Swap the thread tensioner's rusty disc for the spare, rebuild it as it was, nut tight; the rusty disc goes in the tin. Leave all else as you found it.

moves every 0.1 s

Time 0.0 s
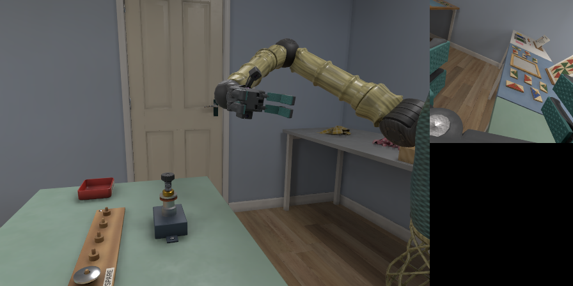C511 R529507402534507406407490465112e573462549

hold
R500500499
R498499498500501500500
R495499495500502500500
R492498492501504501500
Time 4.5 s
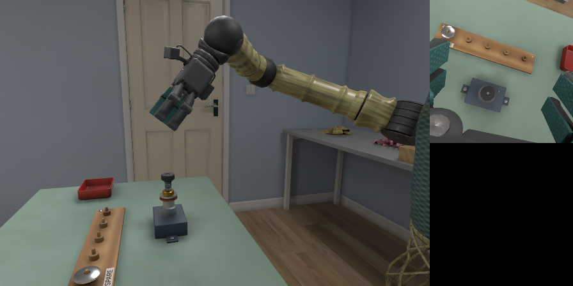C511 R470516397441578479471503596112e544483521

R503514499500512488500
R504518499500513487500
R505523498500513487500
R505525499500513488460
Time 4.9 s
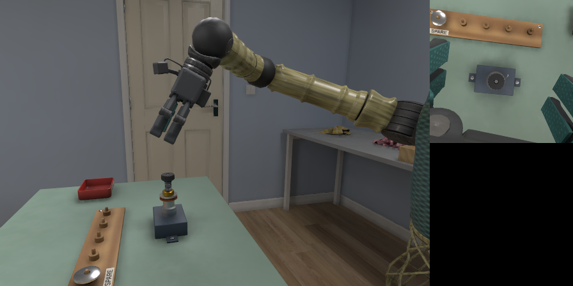C511 R472525396456589490493508599112e541483514

R506526499500512488460
R505525500500512488460
R504524499500512488460
R503521499500513488468e492511487
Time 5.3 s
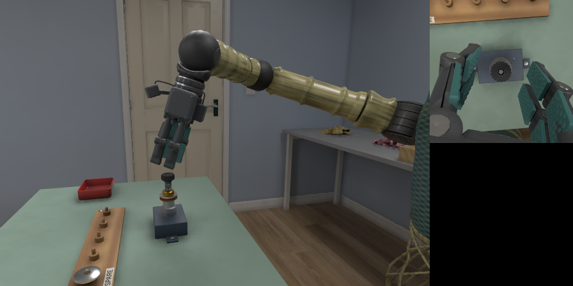C511 R474536396472596496513508599051e539486509

R502518500500513487500
R500515500500512487500
R499512499500512488500
R499509499500512488500
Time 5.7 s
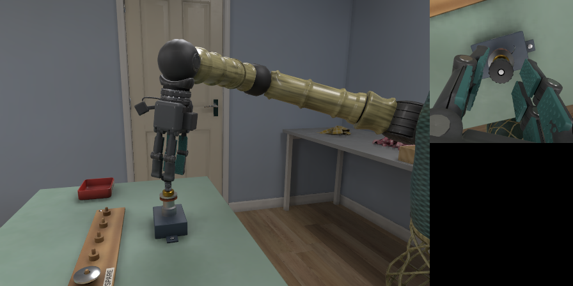C511 R474542396491600500533503594041e536491503

R499506500500511490500
R499504500500508493500
R500502500500504496500
hold
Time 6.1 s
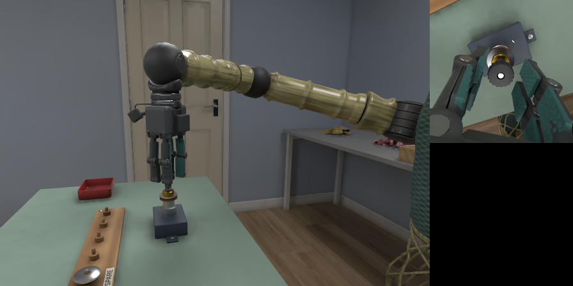C511 R473544396500600500542500591041e534492500

hold
hold
hold
R500499500500500500497
R499500500
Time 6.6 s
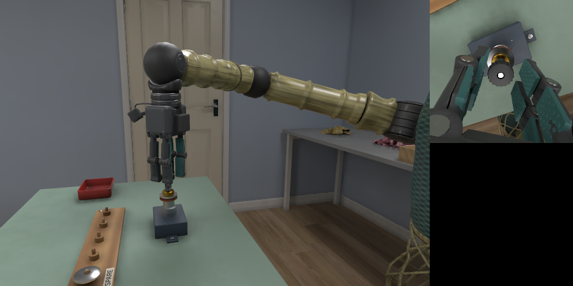C511 R473543396500600500542500591038e534492499

R499500500500500500476
hold
hold
R501499500500499500500
